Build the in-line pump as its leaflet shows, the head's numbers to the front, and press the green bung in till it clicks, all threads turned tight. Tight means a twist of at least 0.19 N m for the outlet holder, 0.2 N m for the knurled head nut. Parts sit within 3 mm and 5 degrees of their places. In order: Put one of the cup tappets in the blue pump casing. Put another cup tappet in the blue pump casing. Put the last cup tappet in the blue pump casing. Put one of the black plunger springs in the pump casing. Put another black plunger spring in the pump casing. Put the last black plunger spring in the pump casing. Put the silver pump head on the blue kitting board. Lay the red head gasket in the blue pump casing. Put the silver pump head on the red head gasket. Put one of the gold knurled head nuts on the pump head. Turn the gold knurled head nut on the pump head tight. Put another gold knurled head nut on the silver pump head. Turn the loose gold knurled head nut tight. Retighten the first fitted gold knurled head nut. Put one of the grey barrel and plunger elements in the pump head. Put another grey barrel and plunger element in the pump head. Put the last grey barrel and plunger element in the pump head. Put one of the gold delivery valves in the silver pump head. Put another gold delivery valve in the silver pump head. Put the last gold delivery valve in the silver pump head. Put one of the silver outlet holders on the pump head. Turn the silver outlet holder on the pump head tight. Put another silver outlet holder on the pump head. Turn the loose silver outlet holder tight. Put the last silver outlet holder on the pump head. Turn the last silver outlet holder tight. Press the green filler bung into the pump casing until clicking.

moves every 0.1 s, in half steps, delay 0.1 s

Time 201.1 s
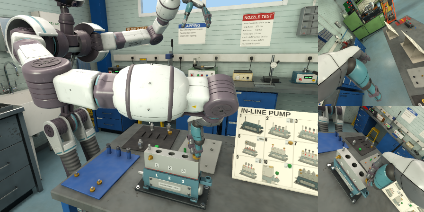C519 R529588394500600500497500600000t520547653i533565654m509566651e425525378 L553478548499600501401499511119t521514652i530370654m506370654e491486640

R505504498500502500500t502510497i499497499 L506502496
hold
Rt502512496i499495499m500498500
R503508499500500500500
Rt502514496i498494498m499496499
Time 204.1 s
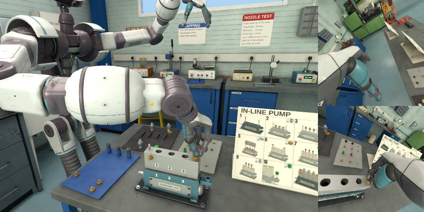C519 R528588393502600500577498564000t515552651i534564654m509566652e398524363 L553478548500600500401499511119t521514652i530370654m506370654e491486640

R500518500t509521492i496492496m499492497
R500504500t507505498i498500499m499500500e503490499
R500494500t506492502i500507501m500506502
R502486501t506490503i500508501m501507502
R502486501t504490502i500507500
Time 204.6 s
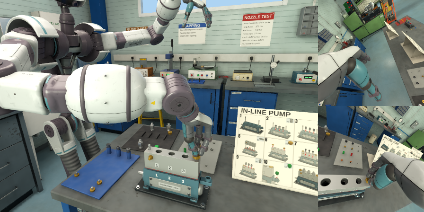C519 R528587393500600500577500564000t520549652i534569654m509569654e398523363 L553478548500600501401499511119t521514652i530370654m506370654e491486640

Rt501495500i499504500
Rt500499500i499501500
Ri500499500
hold
hold
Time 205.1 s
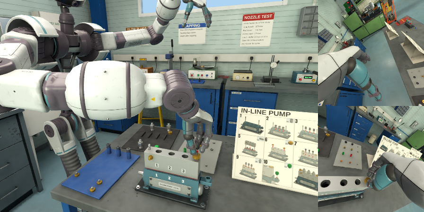C519 R528585393501600500577499564011t522542654i534573654m509573655e398522363 L553478548500600501401500511119t521514652i530370654m506370654e491486640

R498506499
R497506501
hold
R500506500
hold
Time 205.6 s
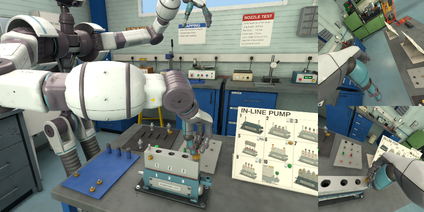C519 R528585393501600500577500564011t522542654i534573654m509573655e398522363 L553478548500600501401500511119t521514652i530370654m506370654e491486640

hold
R500508500t500503500i500498500m500498500
R499510502499504502500t500506499m499497499
R499510502499524502500t500502500i500499500m500498500
R500504500500544500500i500499500
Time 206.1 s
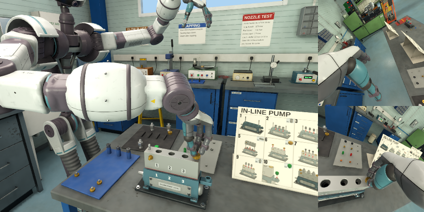C519 R528587393499600500582501558005t522546653i534572654m509571654e397522362 L553478548499600501401499511119t521514652i530370654m506370654e491486640

R500502500501554498500
R499502502501552498500
R499508502498534499500e487488494
R499514502
R500514500
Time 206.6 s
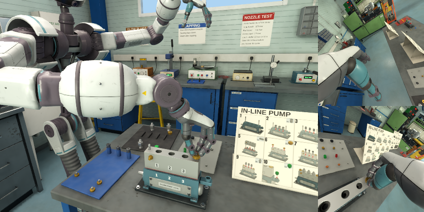C519 R528587393500600500596500526005t522545653i534571654m509571654e393519360 L553478548500600501401499511119t521514652i530370654m506370654e491486640

hold
Rm500502501
hold
R498512499t500502500i500499500m500500501
R498518499t500506500i500496500m500497501
R496524498t500504500i500495500
R496530498t500501499i500495500m500497501
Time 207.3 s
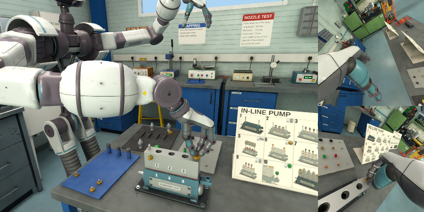C519 R528587394501600499596499526003t522545654i534569655m509569654e393519360 L553478548499600501401499511119t521514652i530370654m506370654e491486640

R496536498501502503500m500496501
R495538497501516503500
R494538499503530504500t501509498i499498499m500499500
R492536498502536505500t502525491i497491496m499493496
R490536497502536505500t505538484i496485493m498487494
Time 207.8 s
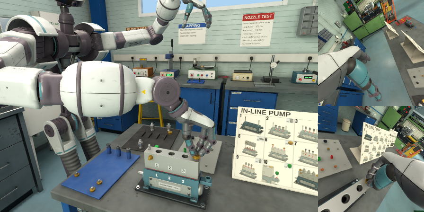C519 R529588394501600500599499512000t521545653i533564654m509567652e392520360 L553479548499600501401499511119t521514652i530370654m506370654e491487640

R496534496501538503500t506540481i495481491m498486493e502508501
R496532496501538503500
R496532494500538504500
R499532488500540504500t510536482m501493497
R503532486501542503500t508534483
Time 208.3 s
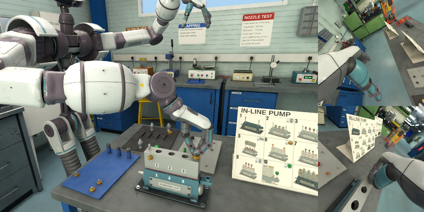C519 R528588395502600500598498479000t519552651i527568655m507557648e393521361 L552478549499600500401499511119t521514652i530370654m506370654e491487640

R502532487501540503500
R505506494500500500500i501476490
hold
hold
Rt504533483m499498499
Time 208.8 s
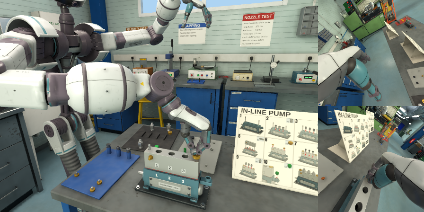C519 R527588395502600501596498471000t522554651i535561653m508553646e393522360 L553478548499600501401499511119t521514652i530370654m506370654e491487640

Ri492485493
Ri492486493m500498499
R509506496500502500500t504533483m500498500
R508510493500516500500t503530485i494487494m500500501
R508518488499530502500t505532483i495483492m500498500
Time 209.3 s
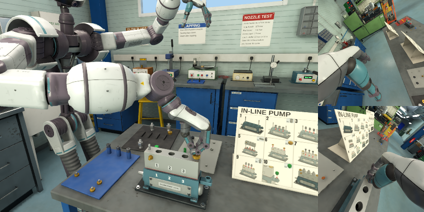C519 R527588395502600501595499470000t521555651i533562654m507552646e393522361 L553477548500600500401500511119t521514652i530370654m506370654e491486640

R509524487499534502500t505532483
R511528488498536504500m500498499 L509508496
R511530488498538504500i493489494m500497498e531512514
R511528488499538502500i493488494
R509528487499538502500
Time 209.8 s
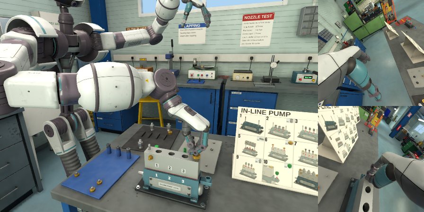C519 R527589395500600501582500443000t521557650i535558653m507552647e399524363 L552477549500600500401500511119t521514652i530370654m506370654e491486640

R508506493500500500500t506529485i497487494
Ri497490495
Rt507526486
hold
Ri498494497
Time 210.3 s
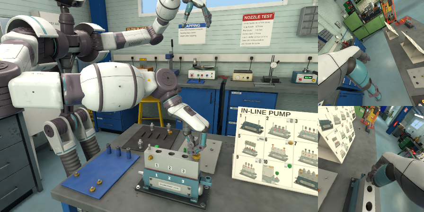C519 R526589396500600501579501439000t520563649i531550650m507550645e399524363 L553478548500600500401500511119t521514652i530370654m506370654e491486640

R512506490500500500500i497495497
R508508488t506525486i499493497m500500501
R503512490t507520490i502495497m499502503
R499516493t506513494i503497497m499505504
R502520492500512500500t504507498i503501499m498508506
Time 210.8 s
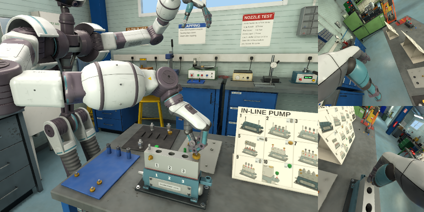C519 R527588396500600501579500439000t519566647i531550649m507549645e399523363 L553478548499600500401499511119t521514652i530370654m506370654e491486640

R504522491500524500500t503514494i500500499m497503503
R506526487499528502500t503520489i500496497m498500501
R507530486498530504500m498500501
R506534483498530504500t503519489i500496498e528510516 L508504493
R507536481499530502500t502518489e526510515
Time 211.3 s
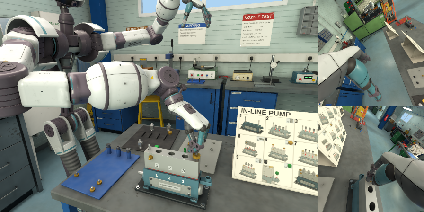C519 R527588397501600500564499423000t519569647i532551648m506551647e405525367 L552478549500600500401500511119t521514652i530370654m506370654e491486640

R506536479501520503500
Ri501497498m497501502
R506536479500502504500t501517491
hold
R505534478t500517491i499492495
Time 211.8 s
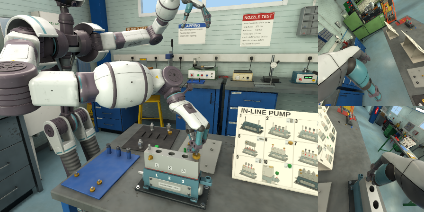C519 R527588397501600500555499417000t519569646i532552648m506550647e407526368 L552478549500600500401499511119t521514652i530370654m506370654e491486640

R505526478t499509495i504498498m495503502
R505514478t496490503i508511503m495512506
R505502478t495475507i511520505m494518508
R505494480t494472507i508520505m495522509
R504494488t493472506i504513503m495519508
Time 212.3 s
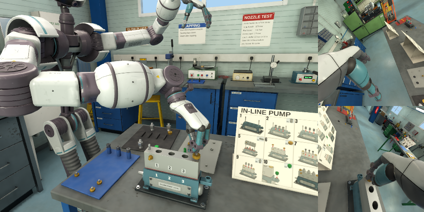C519 R528587395500600500555499416000t521561649i540567652m504557650e407525367 L553478548499600500401499511119t521514652i530370654m506370654e491486640

Rt494482504i499504502m498511504
Rt500497501i497501501m501504501
Rt502502500m503502500
Rt503503499i497499500m503500499
Rt503502499m503500499
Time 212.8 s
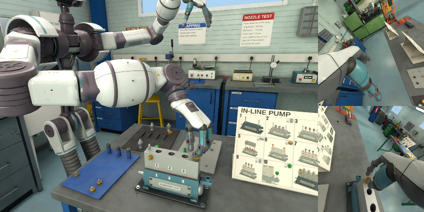C519 R528586394500600500555500416014t515540655i539574654m503574656e407525367 L553478548500600500401500511119t521514652i530370654m506370654e491486640

Rt503501499
Ri498500500m502500499
R500504500t502500500
hold
Ri499499500m502500500
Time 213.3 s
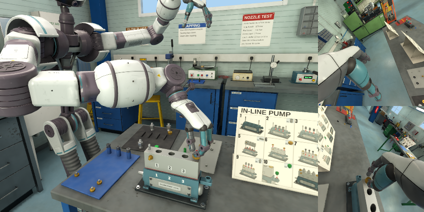C519 R528586394500600500555500417011t519542653i535574654m506573655e407525367 L553478548500600501401499511119t521514652i530370654m506370654e491486640

hold
Rt501504500i499498500m501497500
R497504501t501506500i499496500m501495500
R496504503500480500500t501506500m501495500
R497504501500438500500t501506500i499496501m501495500e449484472
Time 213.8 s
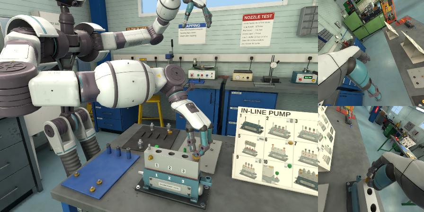C519 R528587394500600500555500417006t520545653i534572654m508571655e407525367 L553478548499600501401499511119t521514652i530370654m506370654e491486640

R496502498502410501500i500496501m500495500
R496500496503408499500i500495500e437472470
R498500495503414499500t502513495i499493496m499494496e451468478
R500500496503422499500t503528488i496485494m498487493
R501502498503430499500t504534484i496484493m498484491
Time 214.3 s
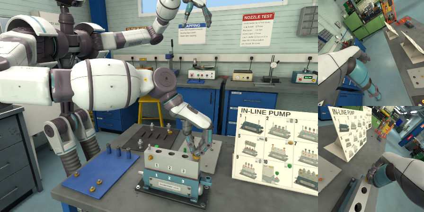C519 R527587394499600499596501472000t522552653i534565654m509564654e394519361 L553477548500600500401500511119t521514652i530370654m506370654e491486640

R503502499503436499500t503527488i497487495m499487493
R504502497503438499500t503522491i498490496m499490495
R502502496503438499500t502518493i498492497m499492496e512502504
R502502496503438499500t501513496i498494498m500494498
R504504497503440499500t501508497i499496498m500496498
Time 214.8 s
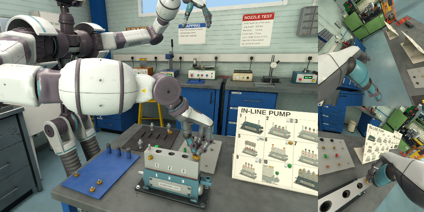C519 R527587394500600499595501532000t522555652i534564654m508562653e393517360 L553478548500600501401499511119t521514652i530370654m506370654e491486640

R504510502504460502500t500501499i500500499m500499500
R502514501t500501499i500500499m499500500
R500520500t501504498i500499499m500499499
R500522500i500498500m500499499
R501522503
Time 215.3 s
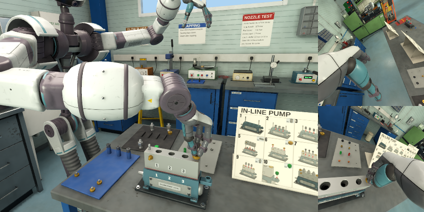C519 R528587393500600500582500558000t522553652i534565654m508562654e397520362 L553478548499600501401499511119t521514652i530370654m506370654e491486640

Rt500505499m500499500
Ri499499500
hold
Rm500498499
R502514501t500503499i500501500m501500499
R502506501t500497500i500505500m501505500
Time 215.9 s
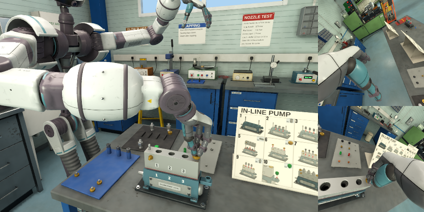C519 R528587393501600501582499558000t522552653i533564654m508562654e397521362 L553478548499600501401499511119t521514652i530370654m506370654e491487640

R504504502t499493500i501507500m500509500
Rt500492501i501507501m500508501
Rt500494500i501508502m500506501
R499502502t500498500i501507502
hold
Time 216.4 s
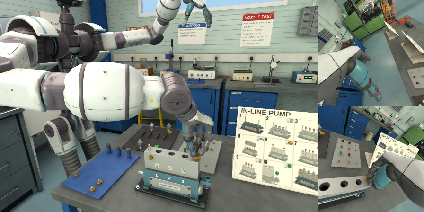C519 R528587393500600500582500558005t521544653i533569654m509571654e397521362 L553478548499600501401499511119t521514652i530370654m506370654e491486640

Ri500502501
R502508501i500499500m500500501
R500514500i500498499
R500518500
R498522499e502500501
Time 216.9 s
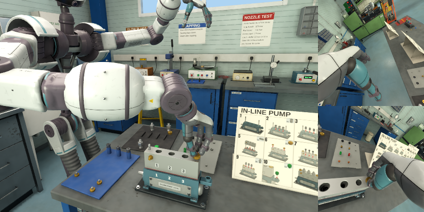C519 R528587394501600500582499558007t521544653i534572654m509570654e397521362 L553478548500600501401499511119t521514652i530370654m506370654e491486640

R497524496499500502500
Rm501504502
Rm501504503
Ri500501500m500504503
Rt500504499i499499500m500501502
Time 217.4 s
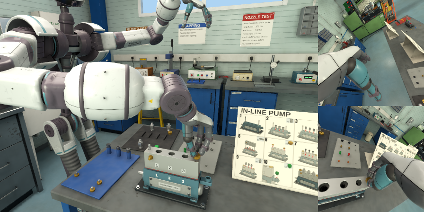C519 R528588394501600500582499558007t521544653i534572654m509570652e397520362 L553478548499600501401499511119t521514652i530370654m506370654e491486640

R496524496t501509497i499497499m500499500
R496528496t501512496i499495498m500497499
R494530495m500497500
R496532496501502503500t502513496i499496499m499495499
R496532496501514503500t502516495i499495499m499493499
R496532496500528504500t502517494i499495498
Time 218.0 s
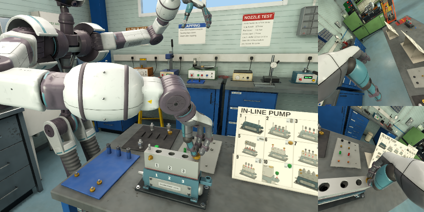C519 R528588394502600500583499556002t521547652i533569653m509571652e396520362 L553478548499600500401499511119t521514652i530370654m506370654e491486640

R496534496500536504500t503515495
R499532497501538503500t503511496i499495498m500499500
R499532497501538503500t503507498i499496499m500501501
R499532497501538503500t504506499i499497500m500502502e491494496
R499532497499538502500t504504500
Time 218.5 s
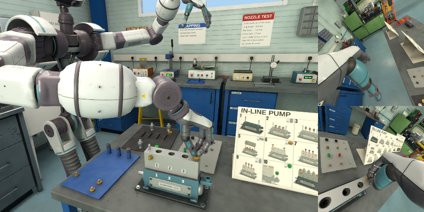C519 R527588394501600500596499527000t518551651i534569653m508565651e393517360 L553478548499600500401499511119t521514652i530370654m506370654e491486640

R499532497499538502500t505503500i499499500m501502502
R500532496501540503500t505501500i500501500m501503502
R500532496501540503500t505499500m501504502
R499532497501538503500t505498501i500502501m500504503
R499532497501538503500t505499501m500503503
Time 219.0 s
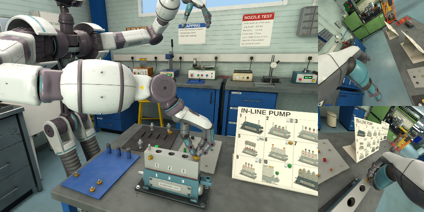C519 R528588394501600500600499493000t517550651i534569653m509567651e393518360 L553478548499600500401499511119t521514652i530370654m506370654e491486640

R498532499501540503500t505500501i500501500e513512506
R496532498499540502500e514512507
R496532498501538503500e518516509
R496532498501538503500e518518509
R496532498501526503500
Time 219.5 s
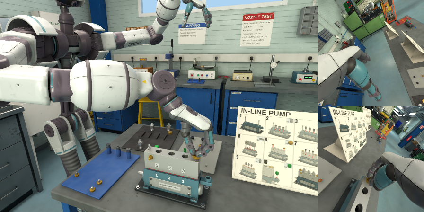C519 R528588394502600500593498462000t516549651i534570653m509569651e395519361 L553478548500600500401499511119t521514652i530370654m506370654e491486640

hold
hold
hold
R496522500
R496512500
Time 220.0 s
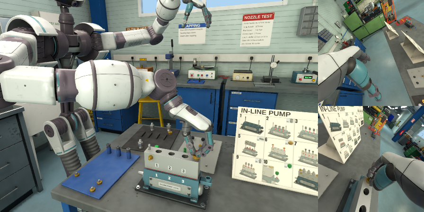C519 R528588394501600499588498453000t517549651i534570653m509570652e397519362 L553478548499600500401499511119t521514652i530370654m506370654e491486640

R496502498
R496494498
R496492498t501495501i500502501m500502501
Ri500501501m500502501
Rt500496501
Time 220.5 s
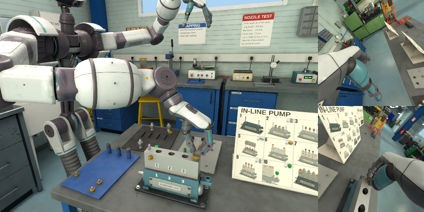C519 R527586394501600500588499452004t521547652i534572654m509571654e397519361 L553477548500600500401500511119t521514652i530370654m506370654e491486640

hold
hold
hold
hold
R499504502
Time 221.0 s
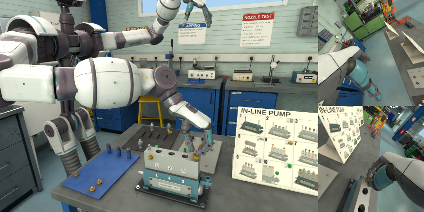C519 R527586394500600500588499452007t521544653i534572655m509572655e397519361 L553478548500600501401500511119t521514652i530370654m506370654e491486640

hold
hold
hold
R501494507t500496500i500504500m500504500
R499482520t500493500i500507500m500507500
R495484549500496500500t500490500i500510500m500510500
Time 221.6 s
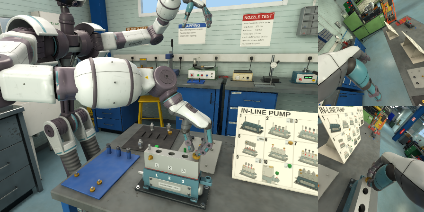C519 R527586395500600500588500452009t521543653i534573655m509573655e397519361 L553478548500600501401499511119t521514652i530370654m506370654e491486640

R491496576500492500500t500489500i500510500m500510500e519498507
R489510593501492503500t500489500i500511500m500511500e526504511
R490514600501492503500t500491500i500508500m500508500e531510514
R490520605500490500500i500505500m500505500e534518517
R490522605500490500500e537520521
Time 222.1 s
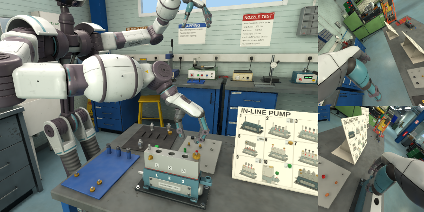C519 R524585418500600500591500458042t521527653i534589655m509590654e404520365 L553478548499600501401499511119t521514652i530370654m506370654e491486640

R488524604502490501500e539520524
R488526604501490503500e543522526
R488528604499490502500e544526529
R491528603500490500500e545526531
R491530603500490500500e546526534
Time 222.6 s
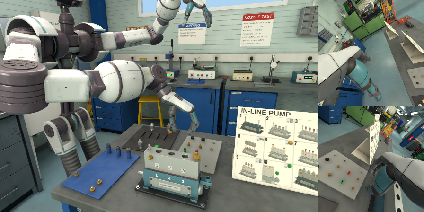C519 R521590443500600500594500466045t521525653i534591655m509591655e413525370 L553478548499600501401499511119t521514652i530370654m506370654e491486640

R489532602500490500500e548530538
R489530602502490501500e546530541
R487530601502490501500e547530544
R489532602500490500500e547532548
R487538601500490500500e547536553
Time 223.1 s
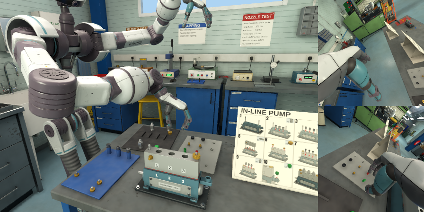C519 R518598470500600500597500474045t521525653i534591655m509591655e425532381 L553478548500600501401500511119t521514652i530370654m506370654e491486640

R490534600500490500500e546532555
R488538599500490500500e545534558
R488540599500492500500e541536561
R490542596500492500500e538536562
R490546591500490500500e533536559
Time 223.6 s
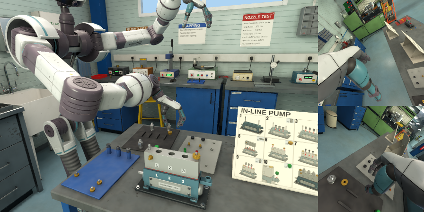C519 R514608497500600500599500483045t521525653i534591655m509591655e437542397 L553478548499600501401499511119t521514652i530370654m506370654e491486640

R491548580502490501500e526536556
R494542553e514530539
R495536527e503522521
R498522508501500498500
hold
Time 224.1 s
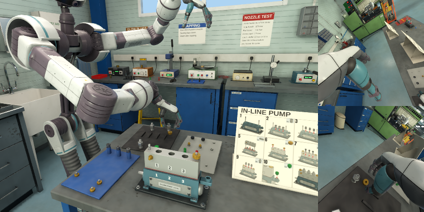C519 R511619515499600500599501489045t521525653i534591655m509591655e443550409 L553478548499600501401499511119t521514652i530370654m506370654e491486640

hold
hold
hold
hold
R500498500
